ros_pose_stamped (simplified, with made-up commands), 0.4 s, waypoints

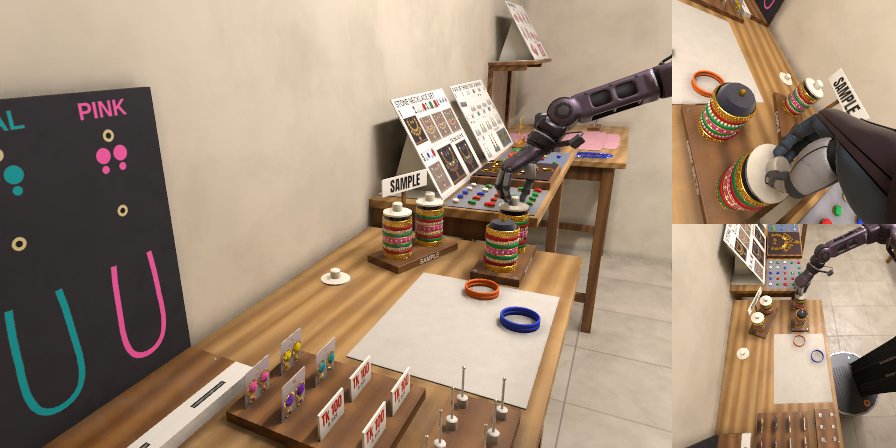R 375 -438 141, 0 1 -100, 91 42 0, 17, tips 14 26 105, 18 55 106, 3 57 106, -11 49 102, -23 50 92. Base. Camera 388 688 454, 33 -89 -32, -94 -34 -4
pose: {position: {x: 0.3748, y: -0.4382, z: 0.1414}, orientation: {x: -0.539, y: -0.842, z: -0.004, w: 0.002}}
gripper: {position: 0.0173}
thumb: {thumb_x: 0.0136, thumb_y: 0.0262, thumb_z: 0.1045}
index: {index_x: 0.0184, index_y: 0.0550, index_z: 0.1058}
middle: {middle_x: 0.0034, middle_y: 0.0570, middle_z: 0.1059}
ring: {ring_x: -0.0105, ring_y: 0.0491, ring_z: 0.1024}
little: {little_x: -0.0232, little_y: 0.0505, little_z: 0.0918}
base: {forward: 0.0000, left: 0.0000, turn_left: 0.000}

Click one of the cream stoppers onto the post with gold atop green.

pose: {position: {x: 0.3746, y: -0.4387, z: 0.1615}, orientation: {x: -0.539, y: -0.842, z: -0.003, w: 0.003}}
gripper: {position: 0.0380}
thumb: {thumb_x: 0.0125, thumb_y: 0.0145, thumb_z: 0.1038}
index: {index_x: 0.0174, index_y: 0.0637, index_z: 0.1051}
middle: {middle_x: 0.0031, middle_y: 0.0641, middle_z: 0.1051}
ring: {ring_x: -0.0105, ring_y: 0.0636, ring_z: 0.1024}
little: {little_x: -0.0234, little_y: 0.0655, little_z: 0.0920}
base: {forward: 0.0000, left: 0.0002, turn_left: 0.000}
